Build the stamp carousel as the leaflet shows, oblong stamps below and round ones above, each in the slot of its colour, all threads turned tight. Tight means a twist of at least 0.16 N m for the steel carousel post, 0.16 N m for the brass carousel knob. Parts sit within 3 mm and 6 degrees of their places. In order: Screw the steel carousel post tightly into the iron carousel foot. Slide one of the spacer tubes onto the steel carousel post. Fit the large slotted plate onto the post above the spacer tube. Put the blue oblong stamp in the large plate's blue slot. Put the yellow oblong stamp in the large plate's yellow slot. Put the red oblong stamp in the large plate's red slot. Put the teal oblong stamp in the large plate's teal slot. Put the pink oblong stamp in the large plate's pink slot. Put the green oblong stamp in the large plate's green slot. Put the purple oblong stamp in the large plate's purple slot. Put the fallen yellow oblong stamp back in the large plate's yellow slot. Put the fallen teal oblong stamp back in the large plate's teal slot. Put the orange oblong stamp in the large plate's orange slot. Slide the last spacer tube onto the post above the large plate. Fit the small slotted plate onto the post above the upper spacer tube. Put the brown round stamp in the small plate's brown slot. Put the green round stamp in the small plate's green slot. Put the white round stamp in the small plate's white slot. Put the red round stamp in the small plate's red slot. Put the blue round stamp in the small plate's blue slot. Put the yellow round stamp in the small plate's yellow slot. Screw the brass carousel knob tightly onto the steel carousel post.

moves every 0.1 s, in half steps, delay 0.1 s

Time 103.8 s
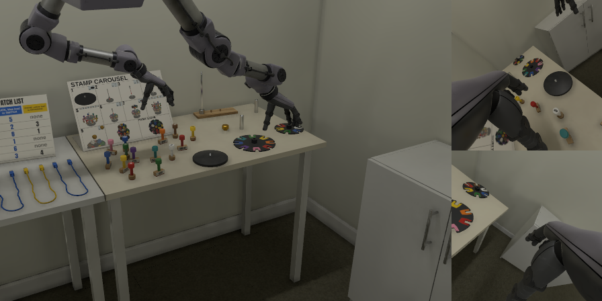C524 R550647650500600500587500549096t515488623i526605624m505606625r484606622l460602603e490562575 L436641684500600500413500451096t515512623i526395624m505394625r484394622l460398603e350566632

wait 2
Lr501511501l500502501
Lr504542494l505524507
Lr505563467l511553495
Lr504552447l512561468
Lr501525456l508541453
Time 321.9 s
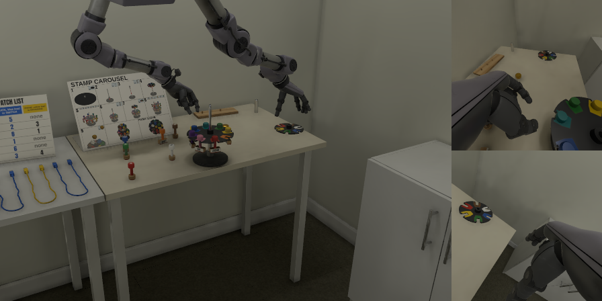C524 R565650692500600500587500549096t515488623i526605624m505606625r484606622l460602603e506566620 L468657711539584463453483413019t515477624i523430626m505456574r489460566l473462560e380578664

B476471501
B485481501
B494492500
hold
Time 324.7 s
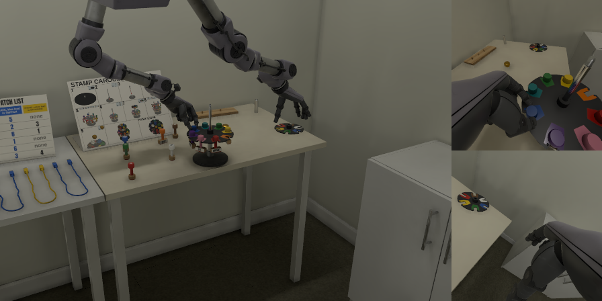C524 R563650679500600500587500549096t515488623i526605624m505606625r484606622l460602603e503566603 L469665693539584463453484413010t514472624i522438626m505456571r489460563l473462557e385581644

L498500497500478500500t501494499m500500497r500500497l500500498
L498500497500472500500
L498500497500470500500
L500500496500472500500t502494499m500500498r500499499l500499498
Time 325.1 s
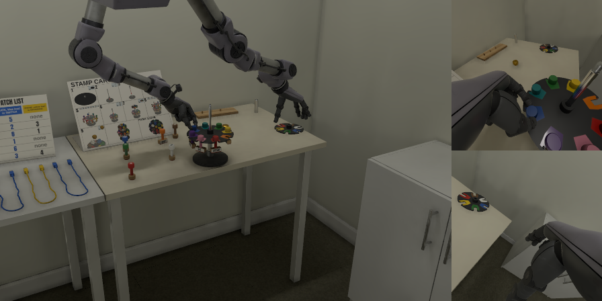C524 R563650679500600500587500549096t515488623i526605624m505606625r484606622l460602603e503566603 L469665693545584470469483406010t514472624i522438626m505456568r489460560l473462555e386580639

L500500496500476500500
L501500497502482499500
hold
hold
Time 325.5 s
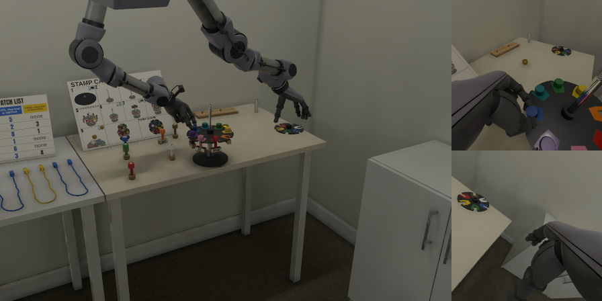C524 R563650679500600500587500549096t515488623i526605624m505606625r484606622l460602603e503566603 L469665692549584478484484403010t515472624i522438626m505456566r488459559l473461553e388580634

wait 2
Lt501495499i500505499
Lt500498500i500502500
Lt500501500i500499500
hold
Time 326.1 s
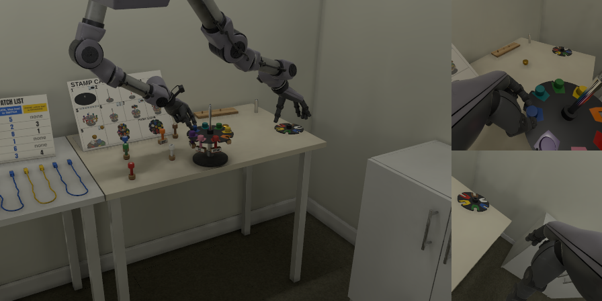C524 R563650679500600500587500549096t515488623i526605624m505606625r484606622l460602603e503566603 L469665693549584478484484403010t515472624i522438626m505456566r488459559l473461553e388580634

Lt500501500
Lt500501500i500499500
Lt500503500i500497500
Lt500505500i500494500m500500502r500500502l500501502
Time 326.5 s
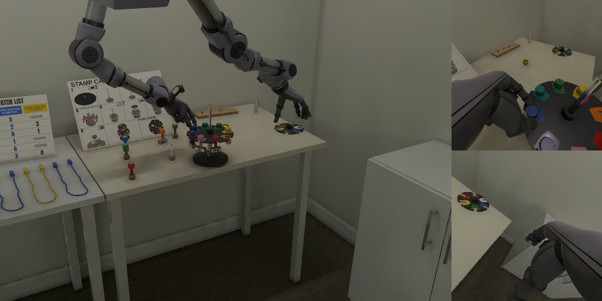C524 R563650679500600500587500549096t515488623i526605624m505606625r484606622l460602603e503566603 L469665693549584478484484403013t515474625i522437626m505456566r488459559l473461553e388580634

Lt500504500m500500505r500501504l500501504
Lt500501500m500500506r500501505l500501505
Lm500500505r500501505
Lm500500503l500500502
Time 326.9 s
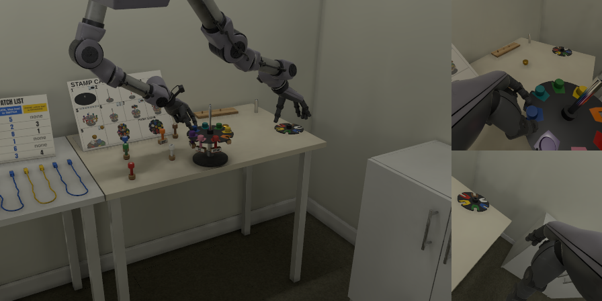C524 R563650679500600500587500549096t515488623i526605624m505606625r484606622l460602603e503566603 L469665693549584478484484403019t515478625i522431626m505456571r489460563l473462557e388580634

Lm500500502l500500501
Ll500500501
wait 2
L492486503
L483472506
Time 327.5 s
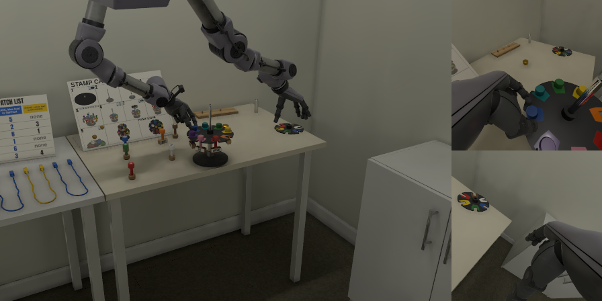C524 R563650679500600500587500549096t515488623i526605624m505606625r484606622l460602603e503566603 L469665693549584478484484403019t515477625i522431626m505456574r489460566l473462559e388580634

L476464511
L474464512
L471468514
L471474514
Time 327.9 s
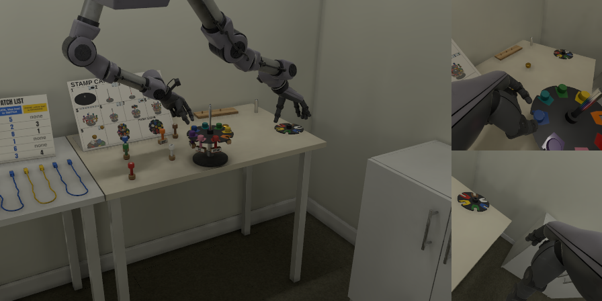C524 R563650679500600500587500549096t515488623i526605624m505606625r484606622l460602603e503566603 L465659694549584478484484403019t515477625i522431626m505456574r489460566l473462559e382578634

L482486509
hold
L500500500
hold
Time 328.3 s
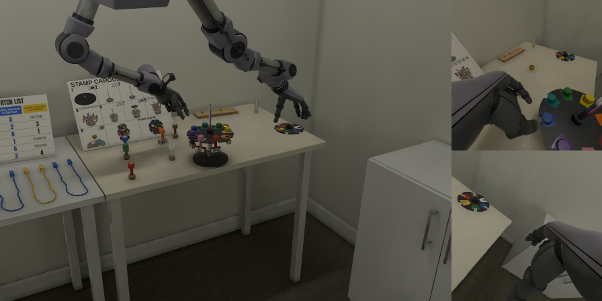C524 R563650679500600500587500549096t515488623i526605624m505606625r484606622l460602603e503566603 L461655696549584478484484403019t515477625i522431626m505456574r489460566l473462559e377576635

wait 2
Li500498500m500500501
Lt500508502i501489502m500499512
Lt500520502i502480502m500486535
Lt500530499i503470499m500463547
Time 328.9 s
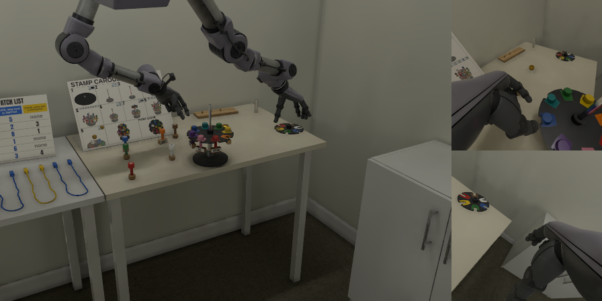C524 R563650679500600500587500549096t515488623i526605624m505606625r484606622l460602603e503566603 L461655696549584478484484403026t514481626i523424627m505457581r489460566l473462559e377576635

Lt501527497i503474497m500442538
Lm500455517
Lm500473502
Lm500488499
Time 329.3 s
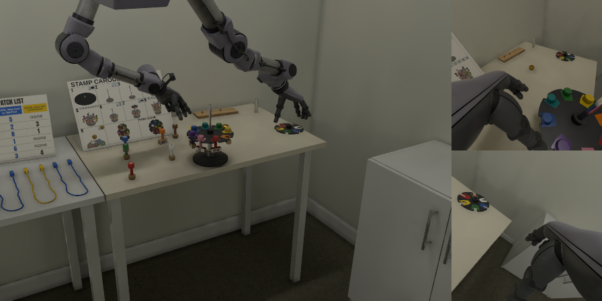C524 R563650679500600500587500549096t515488623i526605624m505606625r484606622l460602603e503566603 L461655696549584478484484403093t515510624i526397625m505406626r489460566l473462559e377576635

hold
hold
hold
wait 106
L487504513500492507500t500493501i500503500m500504500
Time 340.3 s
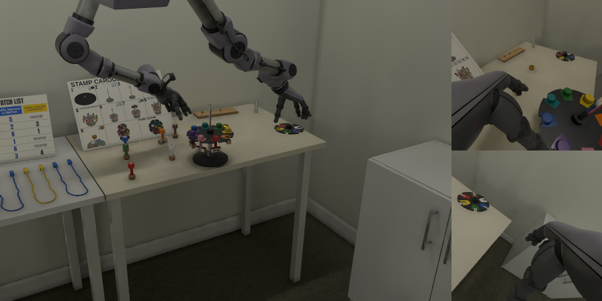C524 R563650679500600500587500549096t515488623i526605624m505606625r484606622l460602603e503566603 L461655696549584478484484403096t515512623i526396625m505394625r489460566l473462559e377576635

L475512528502486515500t500489501i499506500m500507500
L464518540505482523500t500487501i499509500m500510500
L457520544506480527500t499488500i499508499m500511500
L451522550505476530500t499489500i499508499m500511500
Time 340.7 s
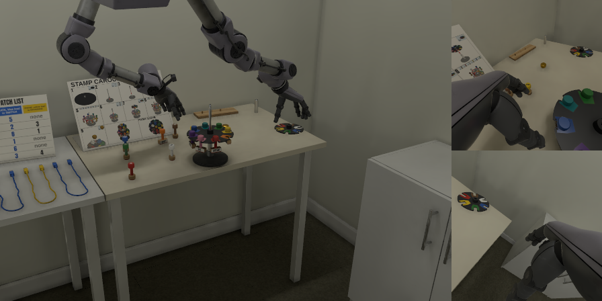C524 R563650679500600500587500549096t515488623i526605624m505606625r484606622l460602603e503566603 L454658703540590484496485401081t516500624i525405626m505402625r489460566l473462559e377576638

L452522552506476532500t500489500i499508500m500511500
L454522551506478532500t500489500i499510500m500511500
L454522551506476532500t500488500i499511500m500511500
L454524551507476529500t500489500i499511500m500512500
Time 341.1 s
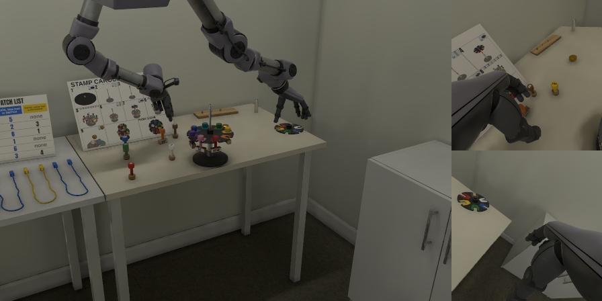C524 R563650679500600500587500549096t515488623i526605624m505606625r484606622l460602603e503566603 L443663714521597493515490402056t515487624i524416625m505416625r489460566l473462559e379579645

L456524550507478529500t500497500i499511500m500511500
L463520543505482526500t500498500i500505500m500505500
L473514532503486519500t500501500i500501500m500501500
L485506517502492511500t500496500i500501500m500501500r500500499l500500499
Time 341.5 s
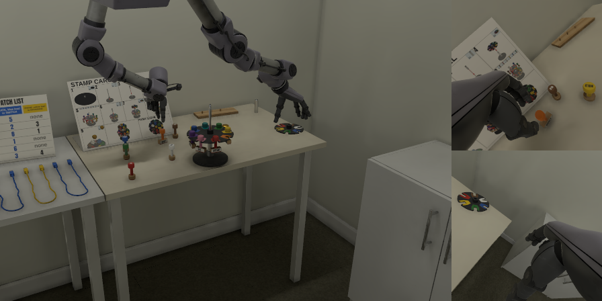C524 R563650679500600500587500549096t515488623i526605624m505606625r484606622l460602603e503566603 L434668724503600499531498405038t515480624i523427625m505427625r489460566l473462559e385581652

Lt501500500r500500501l500500501
Lt500499500i500501500m500501500l500500501
Lt500495499i500503499m500502499r500500499l500500499
L502504499t500499500i500501500m500501500r500499500l500500499
L506522498t500496500i500502500m500502500r500500499
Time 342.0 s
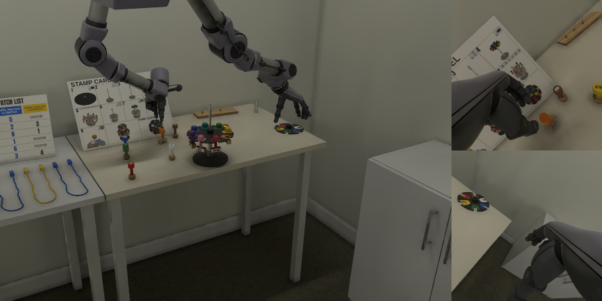C524 R563650679500600500587500549096t515488623i526605624m505606625r484606622l460602603e503566603 L433668725500600500533500406035t515478624i523428625m505428625r489460566l473462560e386582654

L511542498t500501501i500500501m500500501r500500501l500500501
L512550500t500501500
L510546501
L506540501
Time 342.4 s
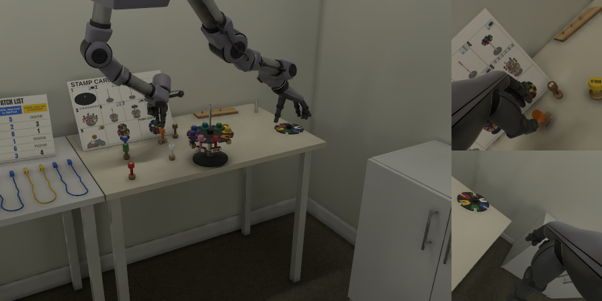C524 R563650679500600500587500549096t515488623i526605624m505606625r484606622l460602603e503566603 L434674725500600500533500406032t515476625i523429626m505429625r489460566l473462559e392584655

L503532501
L500518500
hold
hold
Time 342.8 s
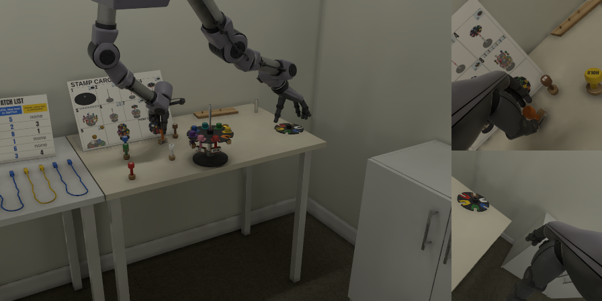C524 R563650679500600500587500549096t515488623i526605624m505606625r484606622l460602603e503566603 L435682725500600500533500406034t515478624i523429626m505429625r489460566l473462560e397585657

Lt500499500i500504500m500502500
Lt500495500i499507500m500505500
Lm500505500
Lt500496500i499507499m500505500
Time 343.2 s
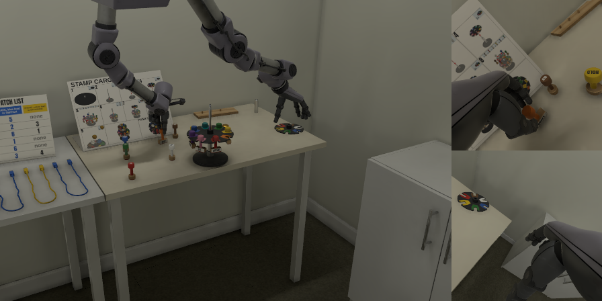C524 R563650679500600500587500549096t515488623i526605624m505606625r484606622l460602603e503566603 L435682725500600500533500406028t515475624i522434626m505432626r489460566l473462560e397585657

Lt500496500i499507499m500505500
Lt500496500i499506500m500505500
Lt500496500i500505500m500506500
Lt500499500i500501500m500501500
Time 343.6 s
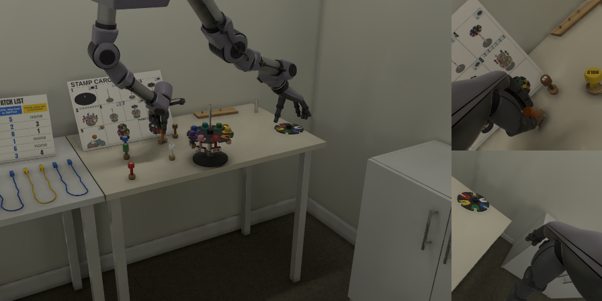C524 R563650679500600500587500549096t515488623i526605624m505606625r484606622l460602603e503566603 L435682725500600500533500406019t515472625i522440626m505437626r489460566l473462560e397585657

Lt500495499i500503499m500502499r500500499l500500499
Lt501490497i500504498m500503498r500500497l500500497
Lt501487496i500506497m500505497
Lr500500497
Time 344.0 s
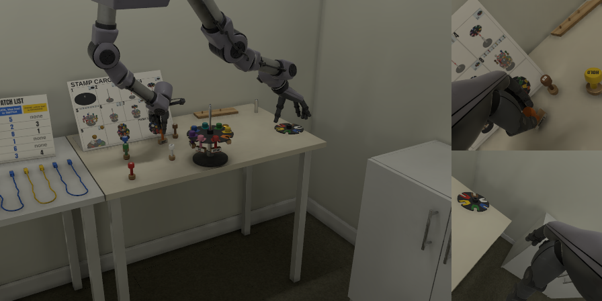C524 R563650679500600500587500549096t515488623i526605624m505606625r484606622l460602603e503566603 L435682725500600500533500406017t515471624i522440626m505438626r489460564l473462558e397585657

Lt501488497i499507498m500507498r500500497l500500498
Ll500500498
Lr500500497l500500498
L500496500t501489497r500500497l500500498
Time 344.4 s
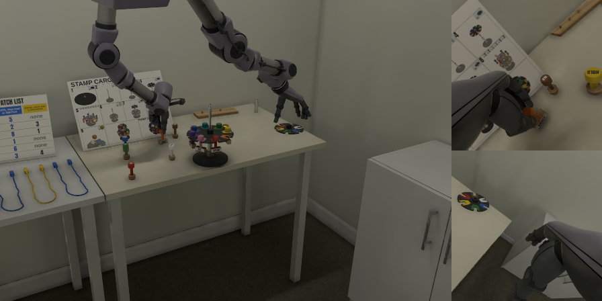C524 R563650679500600500587500549096t515488623i526605624m505606625r484606622l460602603e503566603 L435682725500600500533500406017t515471624i522441625m505438626r489460561l473462555e397585657

L500476500t501490498i500505499m500505498l500499498
L500452500t501491498r500499497l500499498
L501426502501494502500t501492498m500504498l500499498
L504406502501488502500i500504498r500499499
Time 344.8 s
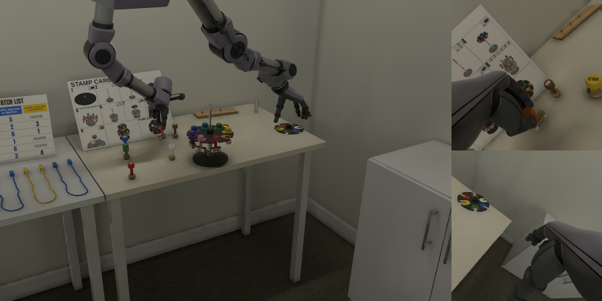C524 R563650679500600500587500549096t515488623i526605624m505606625r484606622l460602603e503566603 L435675725500600500534500406017t515471624i522441626m505438626r488459558l473461553e393584655

L505396504500484500500r500498500l500499499
L505392504500484500500t501492499i500504499l500499500
L505392504500482500500r500499501
L505392504500482500500t501493499m500503499l500500501
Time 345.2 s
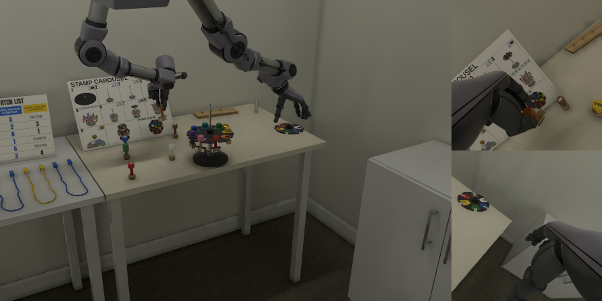C524 R563650679500600500587500549096t515488623i526605624m505606625r484606622l460602603e503566603 L436653726500600500544500410017t515472625i522440625m505438625r488457557l472460552e387582653

L503394505498482501500i500504499r500501501
L503390505498482501500
L506392506498482501500
L505398504501482502500
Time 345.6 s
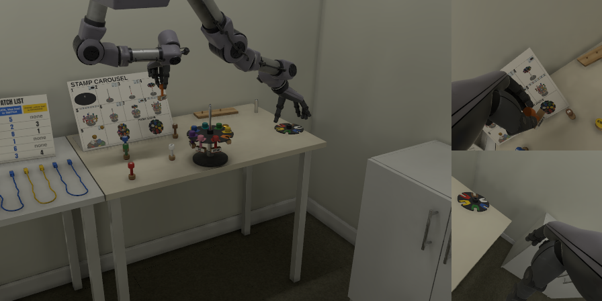C524 R563650679500600500587500549096t515488623i526605624m505606625r484606622l460602603e503566603 L437630727501600500556499417017t515472625i522441626m505438626r488458558l472460553e384581657

L505412504501486502500
L504436502498490501500
L502464503498494501500
hold
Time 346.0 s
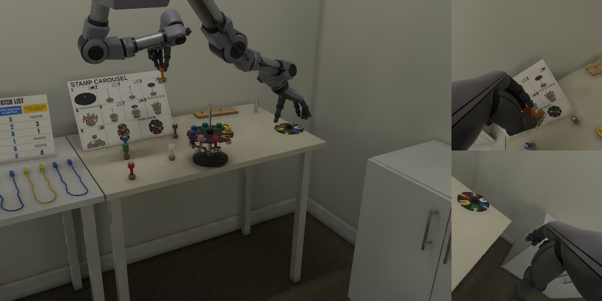C524 R563650679500600500587500549096t515488623i526605624m505606625r484606622l460602603e503566603 L438614727500600500563500422017t515472625i522441626m505438626r488458558l472460553e386582663

hold
hold
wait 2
B501498500
B504492500
